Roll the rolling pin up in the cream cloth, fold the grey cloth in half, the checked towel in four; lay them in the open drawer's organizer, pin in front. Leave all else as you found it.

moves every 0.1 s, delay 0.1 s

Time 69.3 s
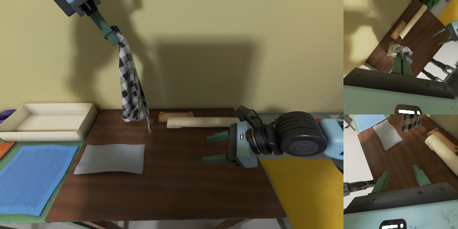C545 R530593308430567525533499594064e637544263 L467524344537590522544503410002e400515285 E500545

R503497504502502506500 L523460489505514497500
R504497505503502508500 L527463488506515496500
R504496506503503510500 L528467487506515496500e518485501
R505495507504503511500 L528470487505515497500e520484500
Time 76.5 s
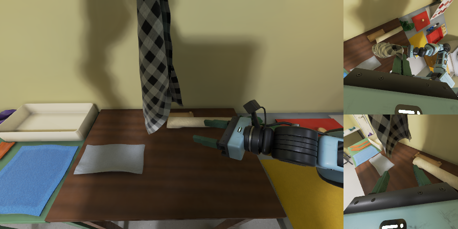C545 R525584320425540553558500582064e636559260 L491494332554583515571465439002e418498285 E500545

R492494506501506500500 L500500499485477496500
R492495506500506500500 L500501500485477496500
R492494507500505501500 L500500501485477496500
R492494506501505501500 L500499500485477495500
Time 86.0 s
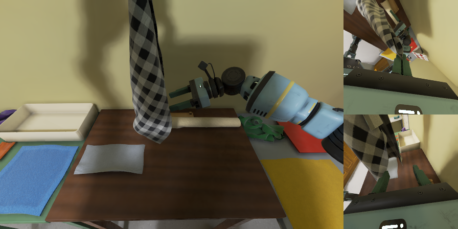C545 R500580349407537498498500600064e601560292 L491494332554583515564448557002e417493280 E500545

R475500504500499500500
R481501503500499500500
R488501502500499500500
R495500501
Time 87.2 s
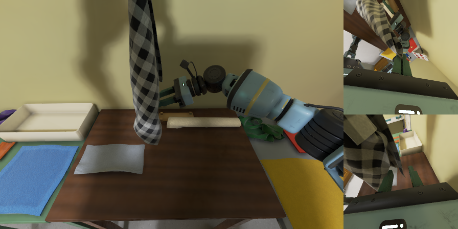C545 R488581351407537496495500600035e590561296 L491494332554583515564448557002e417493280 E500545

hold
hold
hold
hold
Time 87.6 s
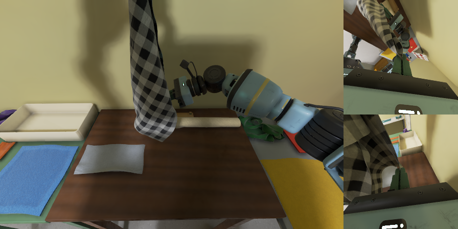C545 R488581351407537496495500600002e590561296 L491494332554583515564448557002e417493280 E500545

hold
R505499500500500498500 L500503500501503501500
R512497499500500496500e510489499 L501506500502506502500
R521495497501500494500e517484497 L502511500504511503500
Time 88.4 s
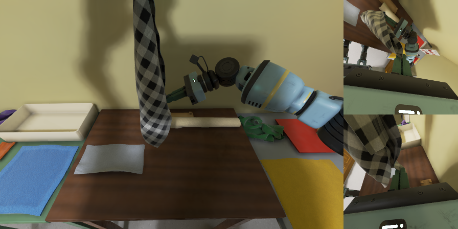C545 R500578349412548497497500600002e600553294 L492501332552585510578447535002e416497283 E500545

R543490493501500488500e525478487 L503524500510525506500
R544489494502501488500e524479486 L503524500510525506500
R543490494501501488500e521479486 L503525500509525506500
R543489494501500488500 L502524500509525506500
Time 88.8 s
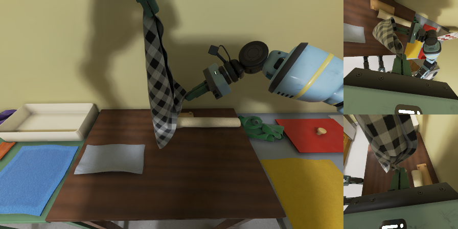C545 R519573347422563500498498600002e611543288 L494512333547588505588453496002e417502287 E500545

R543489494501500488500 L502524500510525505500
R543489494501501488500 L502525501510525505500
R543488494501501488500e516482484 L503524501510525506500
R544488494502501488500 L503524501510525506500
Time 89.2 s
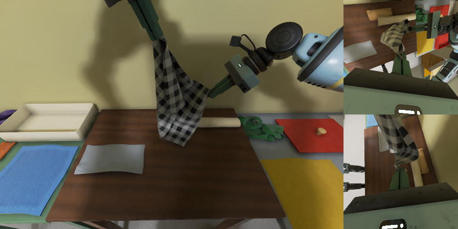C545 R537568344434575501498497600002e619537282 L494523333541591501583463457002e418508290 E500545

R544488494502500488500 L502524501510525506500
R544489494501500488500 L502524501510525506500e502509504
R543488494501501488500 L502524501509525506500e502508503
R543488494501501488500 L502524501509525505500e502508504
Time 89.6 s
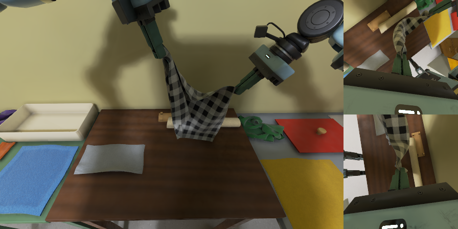C545 R559563341450587504499495600002e627529274 L496534333532595501560481422002e420513293 E500545

R544488494501501488500 L502524502510525505500
R544488494501501488500 L503523502510525505500
R543489495501501488500 L503524502510524506500
R539489496502501489500e506491489 L503521502509522505500
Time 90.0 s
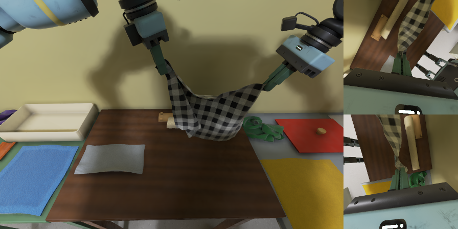C545 R576558339464593506499493600002e630527270 L497544334526597504532495405002e421517295 E500545

R533490496501501491500e505492490 L502518501507519504500
R523493496501500493500e503494494 L501513500505513503500
R514495498501500495500 L501507501504508502500
R507498499 L500504501502504501500
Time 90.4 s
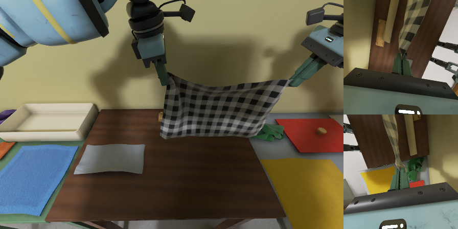C545 R590554337477597508499492600002e632524265 L498551335521597508505508400002e421520296 E500545

hold
hold
hold
hold
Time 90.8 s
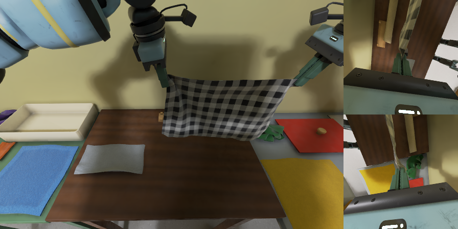C545 R592553336479597508499491600002e632523265 L498552335520598509501509400002e421521296 E500545

hold
hold
hold
hold
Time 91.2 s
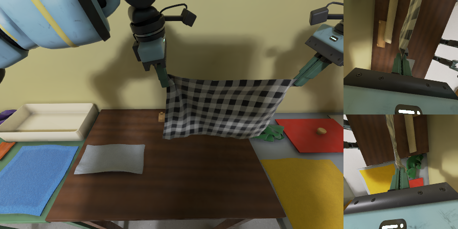C545 R591553336479597508499491600002e632523265 L498552335520598509501509400002e421521296 E500545

hold
hold
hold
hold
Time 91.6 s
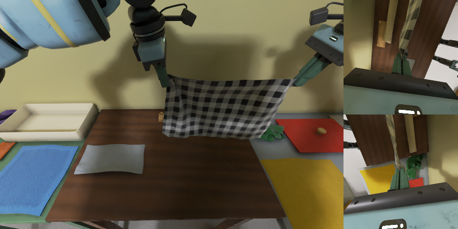C545 R591553336479597508499491600002e632523265 L498552335520598509502509400002e421521296 E500545

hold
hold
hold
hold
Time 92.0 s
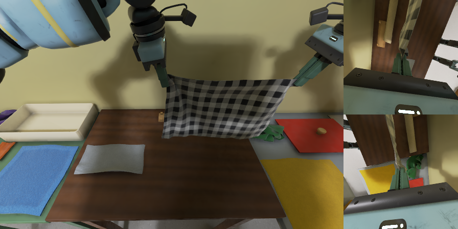C545 R591553336479597508499491600002e632523265 L498552335520598509502509400002e421521296 E500545

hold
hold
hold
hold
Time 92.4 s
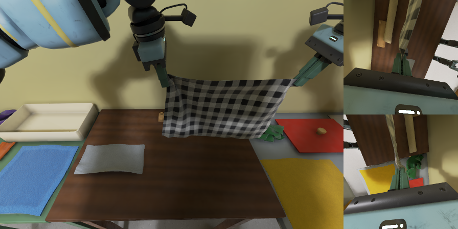C545 R591553336479597508499491600002e632523265 L498552335520598509502509400002e421521296 E500545

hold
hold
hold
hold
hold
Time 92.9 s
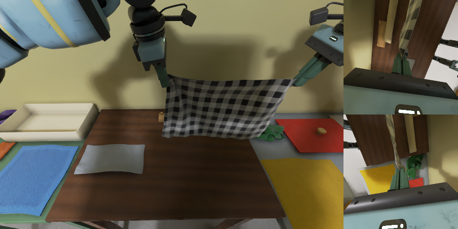C545 R591553336479597508499491600002e632523265 L498552335520598509502509400002e421521296 E500545

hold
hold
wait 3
R501502501500500497500 L500502501500500503500
R501505502500500494500 L499504502500500507500
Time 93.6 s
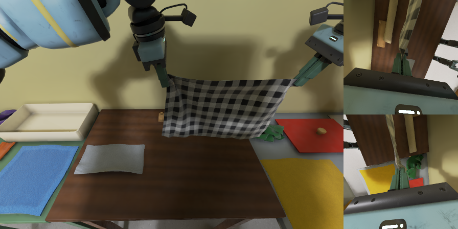C545 R592553336479598508499491600002e632523265 L498552335520598509502509400002e421521296 E500545

R501508504500501490500 L499508504500499513500
R501510506500502485500 L498511506500499518500
R502513508501502481500 L498513508500498522500e539489501
R502514508501501479500 L498515508500498525500e545490499
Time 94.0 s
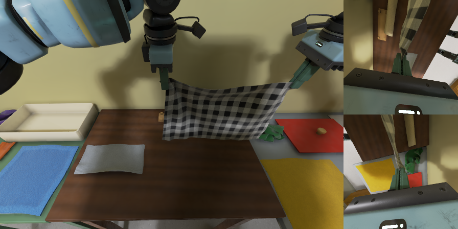C545 R592557338497600508499492600002e630522268 L497556337499600509501509400002e430518297 E500545

R502515505500501479500 L498515505500498525500e545490496
R502516500500502480500 L498516500500499523500e542490494
R502518490500502485500 L498516490500499518500e528488492
R502521479499501490500 L499520479500499513500e517489493
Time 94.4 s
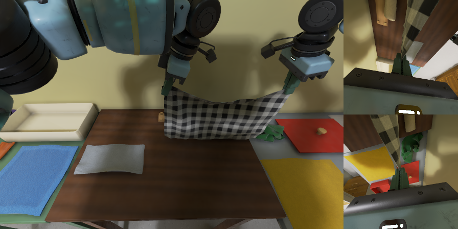C545 R593564339527596508499492600002e624520273 L496563338464593507501508400002e448514295 E500545

R501523468499500495500 L500523467499499507500e501492496
R501526460498500498500 L500527459497500502500e491499501
R501528457497500499500 L500528457497500500500e489503503
R500531456496500500500 L500530456496500500500e492507504
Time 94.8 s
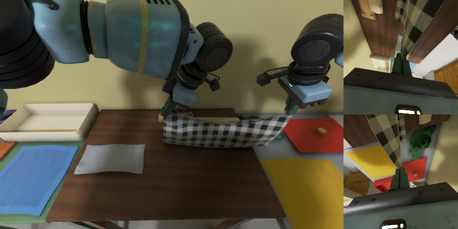C545 R593575325534594506499494600002e629523269 L496573324456589505501506400002e451511294 E500545

R500532458495500500500 L500532457495500500500e495509504
R501534459494501500500 L500533458494500499500e498512505
R501535459494501500500 L500534459493500500500e499516506
R500534459494500501500 L500534460493500500500e502518506
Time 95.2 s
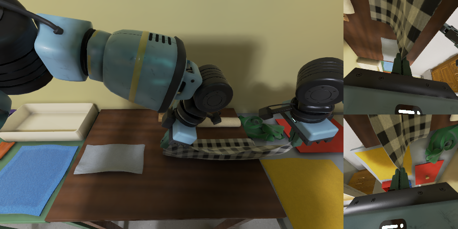C545 R593589307535594499499501600002e635529262 L496587306456590499501500400002e448514296 E500545

R500533458492500500500 L501534458492500500500e503519506
R501530457491500500500 L501530456491500500500e505520505
R501525461491500500500 L500524459491500499500e503517504
R500521465491500500500 L500521465492500499500e501523505
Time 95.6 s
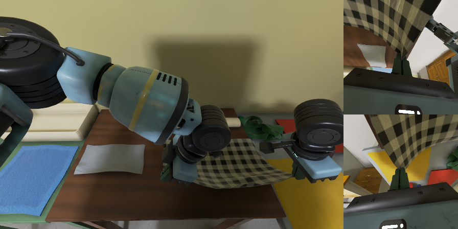C545 R594603289534593489499512599002e639536257 L497602287456589489501488401002e450523298 E500545

R500514474493500500500 L500514475494500500500
R500509484495500500500 L500509484495500500500
R500504492 L500504492
hold
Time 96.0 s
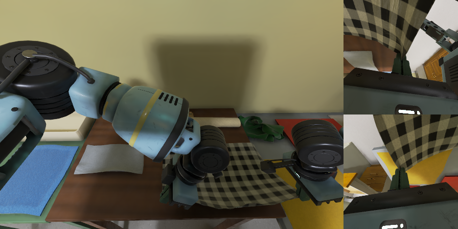C545 R594608279535592481499521598002e641539255 L496607278456588481501480402002e451530300 E500545

hold
hold
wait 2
R500500508501500500500 L501500507501499500500
R501501517503500500500 L501501516503499500500
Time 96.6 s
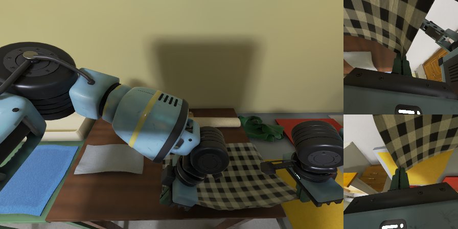C545 R594608279535592481499521598002e641539255 L497607278456588481501480402002e451530300 E500545

R501502530506499500500 L501502528506499500500
R500503540508499501500e491496514 L501503537507500500500
R500504547507499501500e488495519 L500504543507500500500
R500506549506499500500e486497522 L500506545506499500500
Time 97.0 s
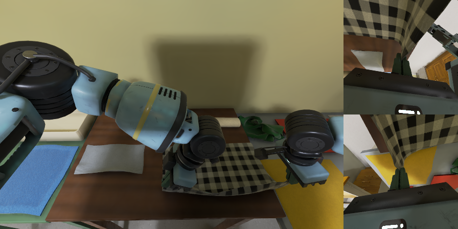C545 R594609293534593489498512599002e639538259 L497608291456589488502488401002e450530300 E500545

R500510548503499500500e483500525 L500510545
R499513546499500500500 L500513544499500500500
R499515543496500500500 L499516541496500500500
R498516539495500500500 L499517538495501500500
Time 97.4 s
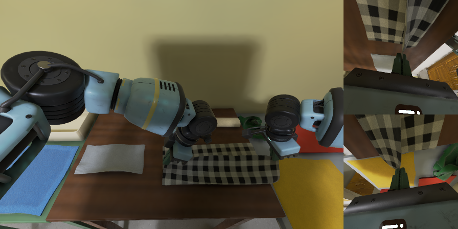C545 R594614314534593490497511599002e632538270 L497613310456589489504489401002e451534300 E500545

R498516534494500500500 L499517532494501500500
R499516528494500500500 L500516527494500500500e516519498
R499516524494499500500e477508521 L500516523494500500500
R499514521494499500500 L501514520494500500500
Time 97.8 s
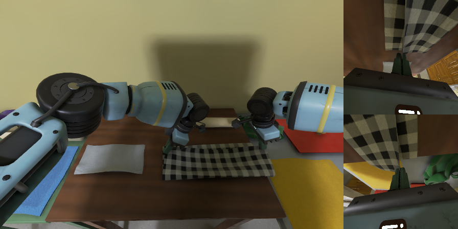C545 R593621327534592482497520598002e621542281 L496619324456588481504480402002e457543299 E500545

R499509516496500500500 L500510515496500500500
R500507510497500500500 L500507509498501500500
R500504504 L500504504499501500500
hold
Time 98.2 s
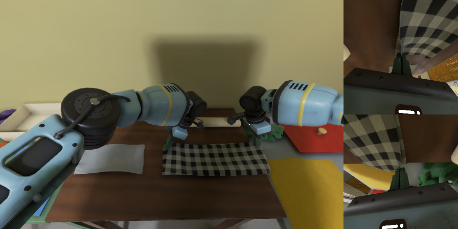C545 R593625333535591476497526596002e614545287 L496623329456587476503475403002e463550298 E500545

hold
hold
hold
R500500500500500500522 L500500500500500500522
R500499500
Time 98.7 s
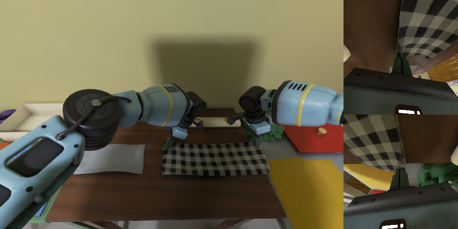C545 R593625333535591477497526596002e613545287 L496623329456587476503475403003e463550298 E500545

R501499500 L499499500
hold
R500500501
R501500502 L500500501
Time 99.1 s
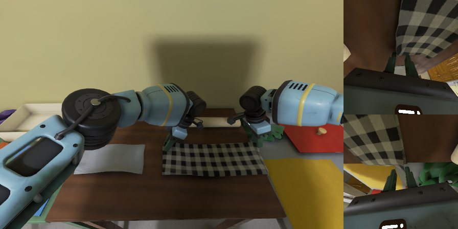C545 R593625333535591477497526596024e613545287 L496623329456587476503475403024e463550298 E500545

R501500504 L499500505
R502500508 L498500510
R502497513 L497497515
R504490515 L496491518
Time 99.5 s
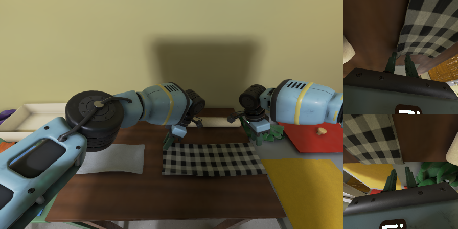C545 R594624336535591476497526596024e612545288 L495623332456587476503474403024e464551297 E500545

R505483513500502500500 L494482516500499499500
R506476507499505502500 L489473507502497498500
R506476499498510504500 L484471498504494497500e463467512
R505485491498517507500 L479477490505491496500
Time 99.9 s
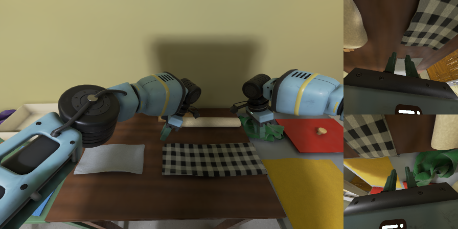C545 R596616340531591474501527596024e610543289 L491614337459588476505476403024e463548298 E500545

R503496487497522509500 L476484485506488494500
R503502486496525510500e512503492 L475487482507486493500
R502503487495526511500 L474489482508486492500
R501503487495527511500 L474490481508486492500
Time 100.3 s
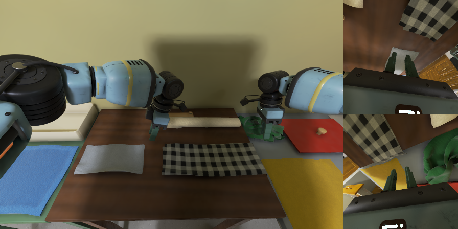C545 R598615335508592463529534590024e615543285 L481607330471593479521485403024e440535301 E500545

R501503487496527511500 L474489481507485493500e448482489
R501503488496527511500 L474489482507486493500e450482485
R502503488496526512500 L474489483508486493500
R501503488496526512500 L474490482508486492500
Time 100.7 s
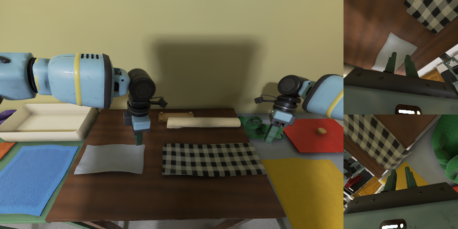C545 R598616330477588460555546570024e622547280 L470603323485598487539494408024e417527296 E500545

R501501490496526511500 L474488482508486492500
R502502490495526511500 L474489482507486493500
R502502490496527511500e520505474 L474489483507486493500
R503502491496527511500e520503471 L474489484507486493500
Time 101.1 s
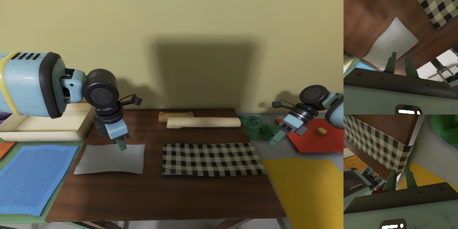C545 R599617325448580469568560542024e631551270 L459598315498600497558499418024e396524286 E500545

R503501491496526512500e519503470 L474489484508486493500
R503502492496525511500 L474490484507487493500
R503501494497522509500 L478490486506489494500
R502501495497516507500 L484493490504491496500
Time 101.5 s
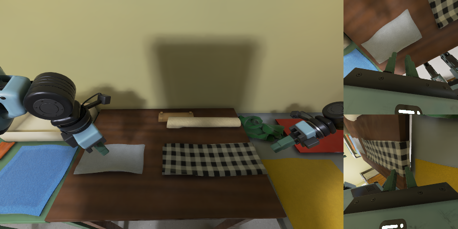C545 R600617322428569490568573511024e639552257 L448593308508599509573500431024e378524270 E500545

R501501497498509505500 L490496494503494498500e489500484
R501501500499504502500
hold
hold
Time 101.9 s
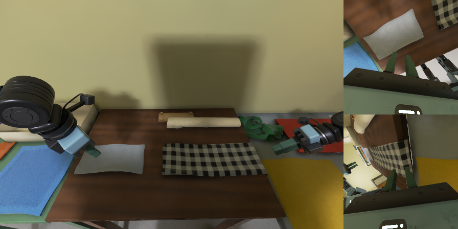C545 R601618321423564497564577501024e642553251 L444592306511598514578501437024e372525262 E500545

R500500499
R500500499500500500540
hold
R500500500
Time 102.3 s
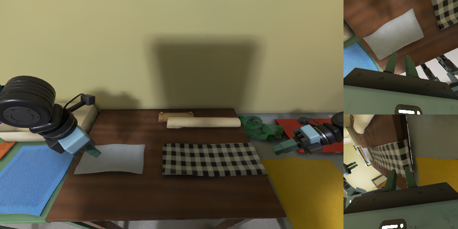C545 R601618321423564497564577501031e642553251 L444592306510598514578501437024e372525262 E500545

hold
hold
hold
R499502500500500502500
